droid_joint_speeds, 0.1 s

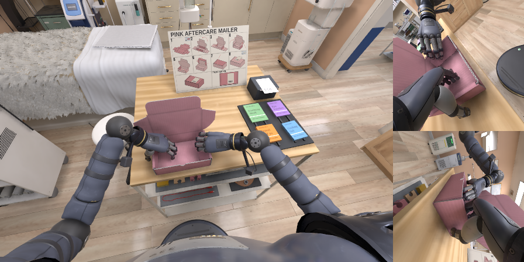R joints 1 31 -20 114 71 -52 -90, 453 -92 914, 60 29 -75, -16 96 24, 29, tips 16 26 124, 21 72 125, 6 68 127, -13 68 122, -28 66 109. L joints 18 18 -24 108 51 -96 -50, 425 92 902, 2 10 -99, -4 99 10, 78, tips 15 0 124, 21 -93 125, 4 -94 125, -13 -94 121, -28 -94 107. Torso joints 780. Base. Head -8 54. Camera 119 -11 1482, 58 -8 -81, -14 -99 0

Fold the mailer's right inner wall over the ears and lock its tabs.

[0.43, -0.08, -0.29, 0.01, -0.58, -0.70, 1.05, 0.56, 0.000, 0.000, 0.000, 0.000, 0.017, 0.001, -0.007, 0.013, -0.004, 0.000, 0.000, 0.000, 0.000, 0.019, 0.000, 0.00, 0.00, 0.00, 0.00, 0.00, 0.00, 0.00, 0.16, 0.000, 0.000, 0.000, 0.000, 0.000, 0.000, 0.000, 0.000, 0.000, 0.000, 0.000, 0.000, 0.000, 0.000, 0.000, 0.000, 0.000, 0.000, 0.00, 0.00, 0.00]
